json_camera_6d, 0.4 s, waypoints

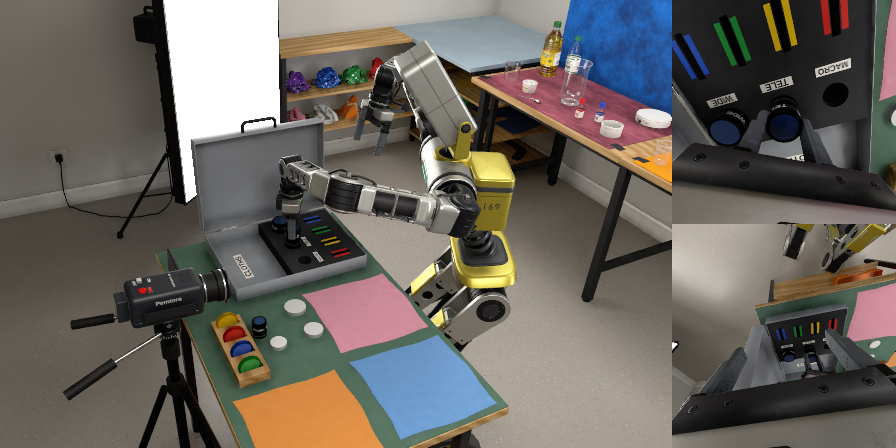R 94 -242 1950, -25 88 41, 47 48 -74, 110. L -126 18 1888, -3 84 54, -5 54 -84, 44. Base. Camera 1130, 3 -84 -54
{"right": {"position": [0.094, -0.242, 1.950], "rotation": [0.843, -0.008, 0.537, 0.474, 0.483, -0.737], "gripper": 0.110}, "left": {"position": [-0.126, 0.018, 1.888], "rotation": [0.998, 0.052, -0.031, -0.054, 0.542, -0.838], "gripper": 0.044}, "base": [0.000, 0.000, 0.000]}

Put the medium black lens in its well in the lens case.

{"right": {"position": [0.094, -0.242, 1.950], "rotation": [0.843, -0.008, 0.537, 0.474, 0.483, -0.736], "gripper": 0.110}, "left": {"position": [-0.126, 0.036, 1.900], "rotation": [0.998, 0.051, -0.030, -0.053, 0.543, -0.838], "gripper": 0.034}, "base": [0.000, 0.000, 0.000]}
